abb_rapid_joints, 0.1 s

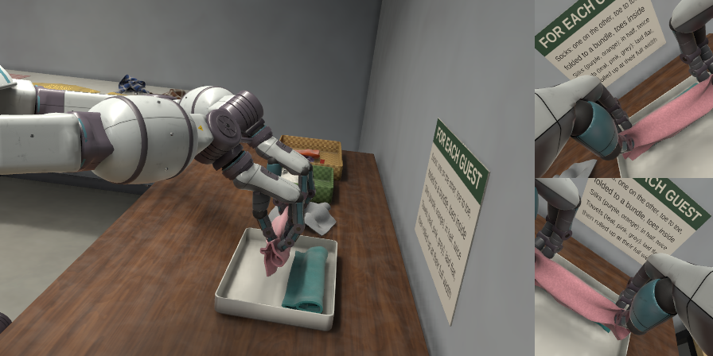R joints 140 29 -104 90 60 -62 69, 927 -28 949, 15 -1 -99, 99 5 15, 0, tips 23 44 154, 29 67 155, 5 63 155. L joints 117 39 -71 91 52 -71 46, 933 151 948, 14 -1 -99, -99 9 -14, 9, tips 22 -39 154, 30 -69 155, 6 -69 155. Torso joints 292. Base. Camera 984 -953 1402, -10 94 -33, 99 13 9
T_ROB_R: MoveAbsJ [139.9,28.6,-104.2,89.5,60.1,-61.9,69.3], vmax, fine, tool0;
T_ROB_R: g_MoveTo 0.2;
T_ROB_R: Set_thumb [22.7,44.2,153.6];
T_ROB_R: Set_index [29.5,66.6,155.2];
T_ROB_R: Set_middle [5.4,62.9,155.1];
T_ROB_L: MoveAbsJ [117.0,39.5,-70.8,91.2,51.6,-71.2,46.0], vmax, fine, tool0;
T_ROB_L: g_MoveTo 9.0;
T_ROB_L: Set_thumb [22.5,-39.3,153.6];
T_ROB_L: Set_index [29.9,-68.8,154.6];
T_ROB_L: Set_middle [6.3,-68.6,154.7];
Set_torso [291.8];
Set_base [0.0,0.0,0.0];

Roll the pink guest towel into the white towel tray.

T_ROB_R: MoveAbsJ [138.5,28.6,-104.3,89.7,57.9,-61.1,70.7], vmax, fine, tool0;
T_ROB_R: g_MoveTo 0.0;
T_ROB_R: Set_thumb [23.1,57.7,149.4];
T_ROB_R: Set_index [29.1,56.2,151.4];
T_ROB_R: Set_middle [5.9,57.5,152.4];
T_ROB_L: MoveAbsJ [115.5,39.8,-71.0,91.6,49.8,-69.6,46.4], vmax, fine, tool0;
T_ROB_L: g_MoveTo 0.2;
T_ROB_L: Set_thumb [23.1,-54.5,149.1];
T_ROB_L: Set_index [29.2,-60.8,151.3];
T_ROB_L: Set_middle [6.1,-63.5,152.7];
Set_base [0.1,0.0,0.0];
